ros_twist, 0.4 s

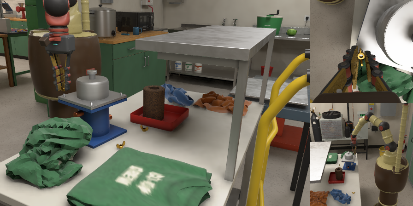R 495 -398 201, 0 1 -100, 94 33 0, 13. Camera 1329 -1020 483, -54 78 -33, 82 57 3

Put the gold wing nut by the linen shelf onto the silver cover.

twist: {linear: {x: 0.000, y: 0.001, z: -0.029}, angular: {x: 0.00, y: 0.00, z: 0.00}}
gripper: {position: 0.000}
